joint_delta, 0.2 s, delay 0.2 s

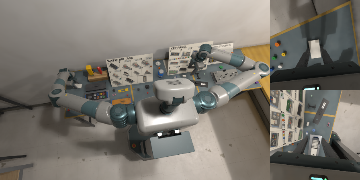R joints 86 75 -84 135 -89 92 -30, 414 -371 261, 0 0 -100, -100 0 0, 61. L joints 71 65 -103 62 -82 60 -108, 558 669 16, 0 0 -100, 97 -23 0, 45. Torso joints 849. Base. Camera -93 177 1265, 38 -5 -92, -16 -99 -1

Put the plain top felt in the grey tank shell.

L500500500500501501499488 B500500500
